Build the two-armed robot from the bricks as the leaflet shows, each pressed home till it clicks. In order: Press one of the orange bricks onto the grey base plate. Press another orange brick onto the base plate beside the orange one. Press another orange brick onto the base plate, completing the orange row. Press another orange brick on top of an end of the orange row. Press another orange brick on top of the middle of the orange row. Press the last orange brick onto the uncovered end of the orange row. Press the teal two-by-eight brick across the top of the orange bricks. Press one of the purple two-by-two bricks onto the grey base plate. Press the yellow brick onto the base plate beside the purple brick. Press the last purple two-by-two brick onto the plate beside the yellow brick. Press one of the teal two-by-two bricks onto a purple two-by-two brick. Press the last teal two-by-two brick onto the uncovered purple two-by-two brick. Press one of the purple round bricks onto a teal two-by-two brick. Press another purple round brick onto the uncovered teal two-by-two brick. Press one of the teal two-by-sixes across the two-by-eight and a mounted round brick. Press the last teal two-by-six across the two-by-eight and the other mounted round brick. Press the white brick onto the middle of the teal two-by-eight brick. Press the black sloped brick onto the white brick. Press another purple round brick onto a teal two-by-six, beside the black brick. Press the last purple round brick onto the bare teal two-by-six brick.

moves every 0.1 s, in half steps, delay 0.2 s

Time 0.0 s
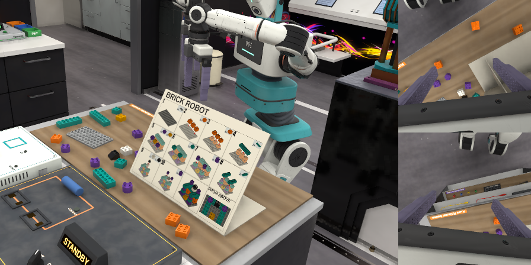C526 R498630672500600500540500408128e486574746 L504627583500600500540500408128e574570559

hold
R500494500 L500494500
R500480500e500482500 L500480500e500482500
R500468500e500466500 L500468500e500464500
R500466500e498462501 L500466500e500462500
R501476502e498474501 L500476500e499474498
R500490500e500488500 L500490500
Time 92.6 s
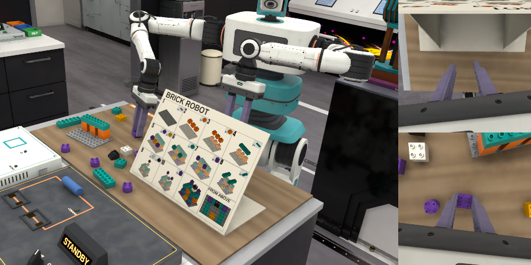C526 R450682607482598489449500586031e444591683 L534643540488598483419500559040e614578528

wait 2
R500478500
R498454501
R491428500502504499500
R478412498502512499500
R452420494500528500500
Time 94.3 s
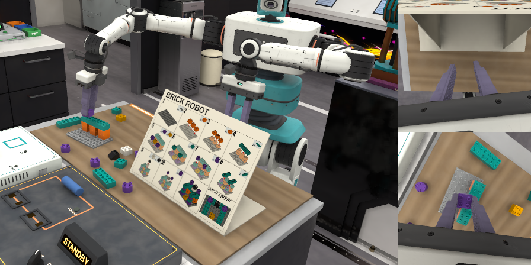C526 R402660601483598509541499591030e442584667 L534643540488598483419500559040e614578528

R468570495499518503500
R486560499
R496544500
R500524500
hold
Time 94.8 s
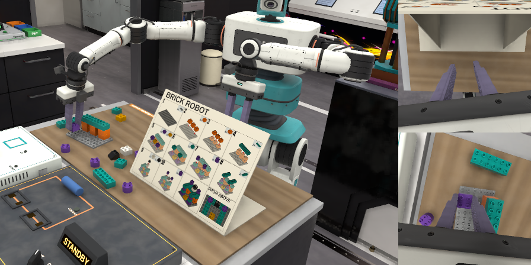C526 R391676600484598512561500579030e443592652 L534643540488598483419500559040e614578528

hold
hold
R500506500
R500510500
R500512500
R500510500
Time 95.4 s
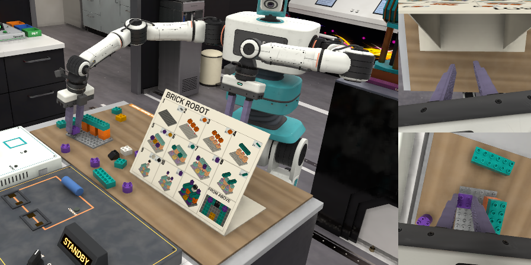C526 R391678600484598512561500580030e443593652 L534643540488598483419500559040e614578528

hold
R500504500
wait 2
R500512500
R498520501
R498526501
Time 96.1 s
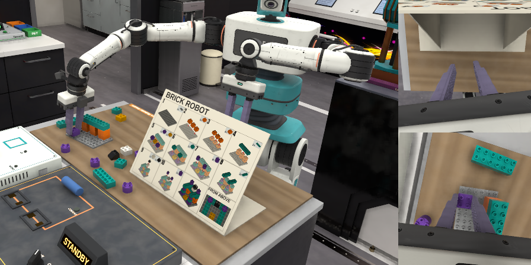C526 R391680600484598512561500580030e443594651 L534643540487598483419500559040e614578528

R498528501
R498530501
hold
hold
R498516501
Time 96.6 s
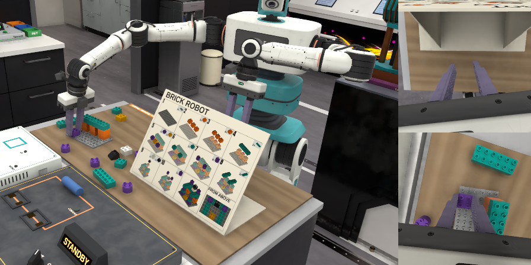C526 R391680600483598512561500580030e444595650 L535643540487598483419500559040e614578528

R500504500500500500510
R500502500
hold
hold
hold
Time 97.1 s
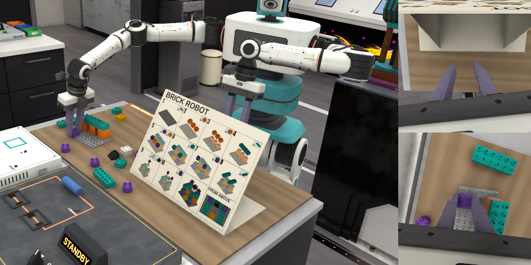C526 R391680600483598512561500580030e443594651 L534643540488598483419500559040e614578528

hold
hold
hold
R500496500
R500478500
R501456502500500500510e498474508 Le500498500
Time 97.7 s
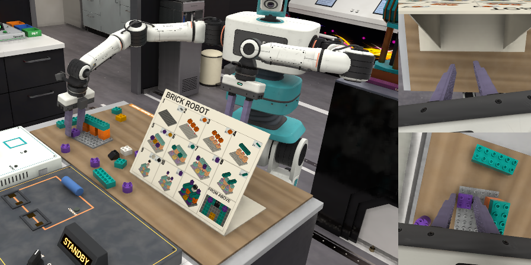C526 R391681600483598512561500580040e443594651 L534643540488598483419500559040e614578528

R506432506
R514418517504500503500
R533430539507502508500
R551456561511502512500
R560486574513502516500
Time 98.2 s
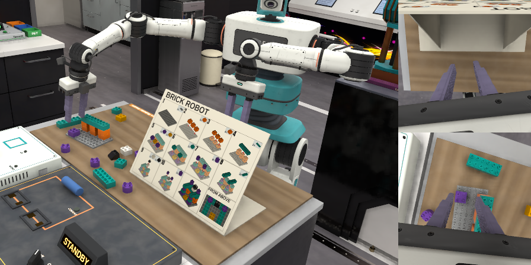C526 R393664603481597514561501580050e443587656 L534643540488598483419500559040e614578528

R563506579513502516500
R565516579515502515500
R565518579515504515500
R565518579515504515500
R566520580514502513500e511510542
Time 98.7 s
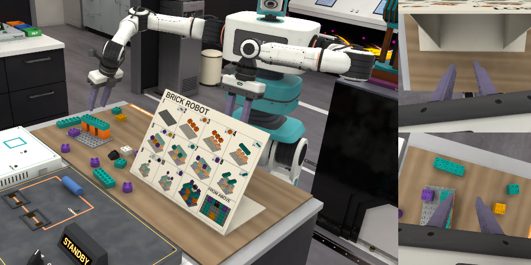C526 R410663623467591525562501579050e443586678 L534643540488598483419500559040e614578528

R563526575516502512500
R556532565513504511500
R534540543508502507500
R514540517
R504526503
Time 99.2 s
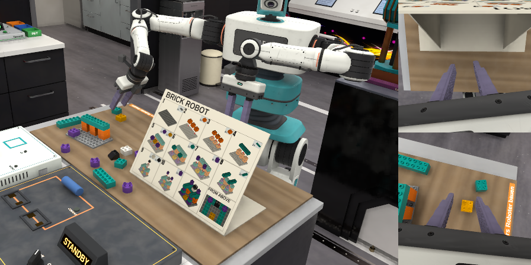C526 R427669643456583535563501577050e445590689 L534643540488598483419500559040e614578528

hold
hold
R500500500
R500502500
R500514500
R500526500
